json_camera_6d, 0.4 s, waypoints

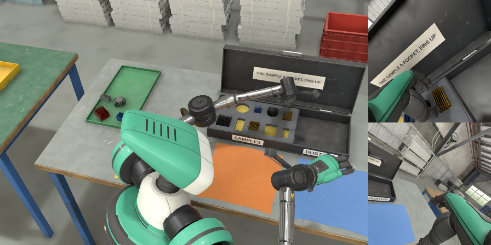R 410 154 1129, 42 46 78, 76 -65 -2, 96, tips 15 -12 123, 21 106 124, 4 106 125, -13 107 122, -28 104 102. L 436 -64 1641, 3 69 72, -29 70 -65, 43, tips 15 -18 125, 24 -77 126, 6 -75 125, -10 -40 66, -21 -39 59. Base. Camera 1253, -6 -70 -71
{"right": {"position": [0.410, 0.154, 1.129], "rotation": [-0.501, -0.602, 0.622, 0.757, -0.653, -0.023], "gripper": 0.096, "thumb": [0.015, -0.012, 0.123], "index": [0.021, 0.106, 0.124], "middle": [0.004, 0.106, 0.125], "ring": [-0.013, 0.107, 0.122], "little": [-0.028, 0.104, 0.102]}, "left": {"position": [0.436, -0.064, 1.641], "rotation": [0.955, 0.191, -0.225, -0.294, 0.696, -0.655], "gripper": 0.043, "thumb": [0.015, -0.018, 0.125], "index": [0.024, -0.077, 0.126], "middle": [0.006, -0.075, 0.125], "ring": [-0.010, -0.040, 0.066], "little": [-0.021, -0.039, 0.059]}, "base": [0.000, 0.000, 0.000]}

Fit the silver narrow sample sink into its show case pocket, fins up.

{"right": {"position": [0.410, 0.154, 1.129], "rotation": [-0.501, -0.602, 0.622, 0.757, -0.654, -0.024], "gripper": 0.096, "thumb": [0.015, -0.012, 0.123], "index": [0.021, 0.106, 0.124], "middle": [0.004, 0.106, 0.125], "ring": [-0.013, 0.107, 0.122], "little": [-0.028, 0.104, 0.102]}, "left": {"position": [0.283, -0.092, 1.644], "rotation": [0.945, 0.209, -0.253, -0.326, 0.685, -0.651], "gripper": 0.038, "thumb": [0.015, -0.020, 0.125], "index": [0.024, -0.073, 0.126], "middle": [0.006, -0.073, 0.125], "ring": [-0.010, -0.040, 0.066], "little": [-0.021, -0.039, 0.060]}, "base": [0.000, 0.000, 0.000]}
